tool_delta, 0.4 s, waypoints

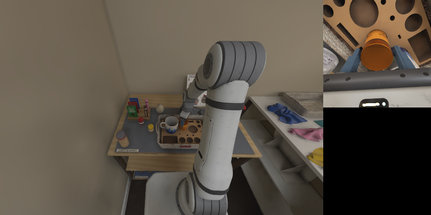R 161 608 481, 0 100 0, -51 0 -86, 68. Base. Camera 748, 0 70 71, 100 0 0

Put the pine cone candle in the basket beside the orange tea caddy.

R500500470500501500500 B500500500
